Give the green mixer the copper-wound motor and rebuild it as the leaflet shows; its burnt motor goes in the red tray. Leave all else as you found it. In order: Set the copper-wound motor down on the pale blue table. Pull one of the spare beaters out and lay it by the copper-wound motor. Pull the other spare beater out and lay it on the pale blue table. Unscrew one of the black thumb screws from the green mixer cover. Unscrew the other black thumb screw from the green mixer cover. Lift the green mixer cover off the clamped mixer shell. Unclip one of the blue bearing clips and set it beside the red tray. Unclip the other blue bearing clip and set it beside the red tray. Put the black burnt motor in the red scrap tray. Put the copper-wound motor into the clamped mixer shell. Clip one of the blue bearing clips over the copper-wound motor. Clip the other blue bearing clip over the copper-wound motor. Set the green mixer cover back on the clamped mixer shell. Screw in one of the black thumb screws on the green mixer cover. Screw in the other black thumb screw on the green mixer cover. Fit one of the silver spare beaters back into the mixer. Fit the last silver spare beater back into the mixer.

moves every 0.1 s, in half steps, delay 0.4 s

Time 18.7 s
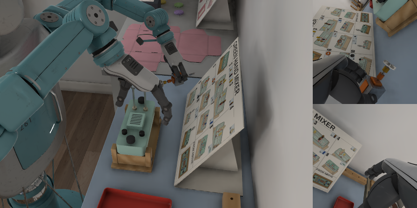C541 R491618381500600500591500459096t515488623i521606624m504606625e433583328 L518675492525596511459500591030t515475624i521431625m504430625e440620549

R511500440500510500500 L547498431498508499500 B484505523
R508498443500510500500 L545498432501510498500e564506455 B485505522
R511498442500510500500 L545496432501510498500 B485505522
R513500441500510500500 L547496433500510500500 B485505522
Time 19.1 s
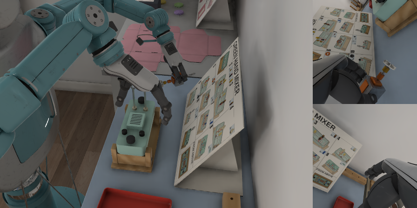C541 R491618381500600500591500458096t515488623i521606624m504606625e431585330 L518675491525596511459500591030t515475624i521431625m504430625e441624551

R510500444500508500500 L544498434500508500500 B485505521
R509500445498508499500 L543496436499508497500 B485505520
R509500445500508500500 L543496437498508499500 B485505520
R510500448500508500500 L541498441500508500500 B486505520
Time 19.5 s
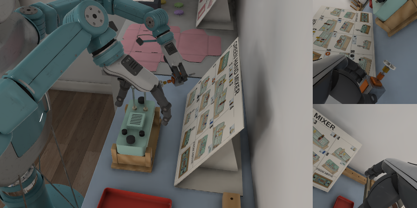C541 R491618381500600500591501458096t515488623i521606624m504606625e429587332 L518675491525596511459500591030t515475624i521431625m504430625e440626550

R509500452500508500500 L538498444501508498500 B487505519
R510500454500508500500 L537498446501508498500 B488504517
R509500456500508500500 L534498449500508500500 B489504516
R508500458501506498500 L530498452500506500500 B490504515
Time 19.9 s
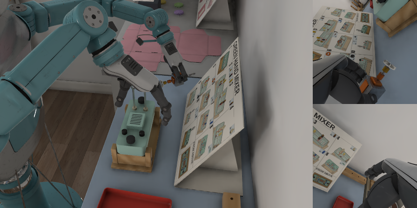C541 R491618381500600500591500458096t515488623i521606624m504606625e426589334 L518675491525596511459501591030t515475624i521431625m504430625e438628547

R506500464498506499500 L530498458500506500500 B490503514
R505500467498506499500 L528496462e526494457 B491503512
R506500470 L523496464501504498500e522492461 B492503511
R506500474500504500500 L520498471501504498500e518496466 B493502510
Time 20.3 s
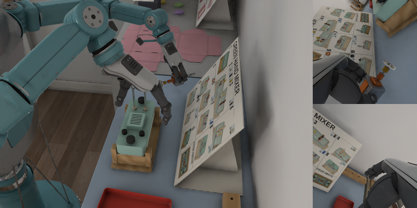C541 R491618381500600500591501458096t515488623i521606624m504606625e424590336 L518675491525596511459500591030t515475624i521431625m504430625e436629543

R504500480500504500500 L516500476500504500500e514500471 B494502508
R502500484 L513498479e512500477 B496501506
R503500486500502500500 L510496485500502500500e509498482 B497501505
R502500490 L506498491e505498489
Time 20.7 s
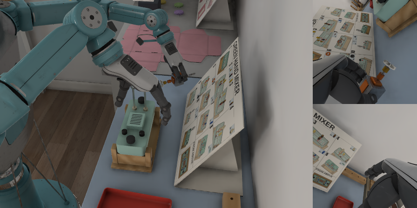C541 R491618381500600500591500458096t515488623i521606624m504606625e422591338 L518675491525596511459500591030t515475624i521431625m504430625e434628539

L502498496e502498496
Le501498498
hold
hold
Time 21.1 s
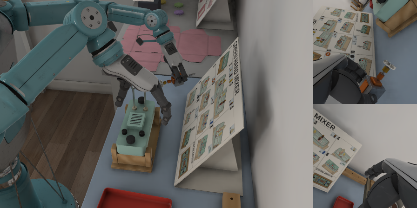C541 R491618381500600500591500458096t515488623i521606624m504606625e422592339 L518675491525596511459500591030t515475624i521431625m504430625e433628535

hold
L479498494500486500500t502470490i500521493m501511496
L458500487500470500500
L437500481500458500500
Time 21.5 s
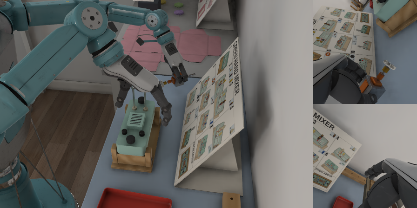C541 R491618381500600500591500458096t515488623i521606624m504606625e422592339 L519675491525596511459500591030t515475624i521431625m504430625e433628535

L424500474500450500500
L419502471499446502500
L417502471499444502500
L417500471500442500500
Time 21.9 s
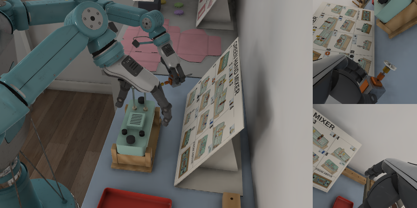C541 R491618381500600500591500458096t515488623i521606624m504606625e422592339 L514675490524596514449500586030t515476624i522431625m505430625e431627540

L419500471498442499500
L428508475498448499500
L439516480500456500500t503469489i498520493e518508473
L455526484501468503500
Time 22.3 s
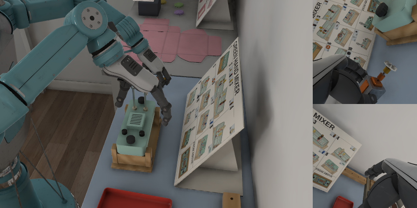C541 R491618381500600500591500458096t515488623i521606624m504606625e422592339 L497676484516596522421499561030t514476624i522431625m505430625e427625547

L470532488501478503500
L480534492501484503500
L485532494500490500500
L491522496500494500500
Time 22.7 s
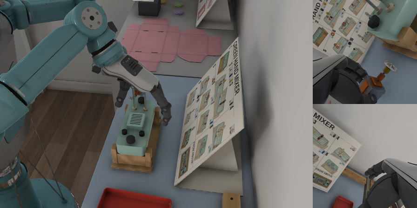C541 R491618381500600500591500458096t515488623i521606624m504606625e422592339 L481678480509596526404501528030t514476624i522431625m505430625e429627543

hold
Lt504469489
L500500500
Lt504475492i499516495m500509497
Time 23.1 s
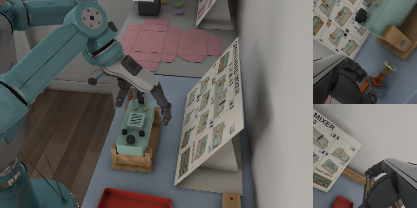C541 R491618381500600500591500458096t515488623i521606624m504606625e422592339 L476685478504596527401500516030t514476624i521431625m505430625e431631539

Lt501490498i500506499m500503499
Lt499500500i500499500m500499500
Lt500501500i500499500m500499500
Lt500501500i500498500m500498500
Lt500502500i500498500m500498500
L500496500t500505500i500495500m500495500
L500478500t500510500i500491500m500491500
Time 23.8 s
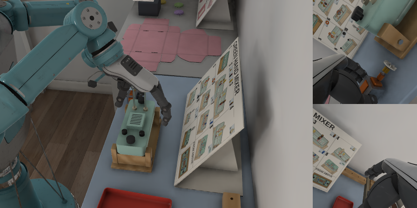C541 R491618381500600500591500458096t515488623i521606624m504606625e422592339 L476686478504596527401500515033t515478625i521430625m505429625e431632539

L499454502t500508500i500493500m500493500
L498432504t501504500m500497500
L498420506e500454504
L496428509e498456510
L496444509e497468507
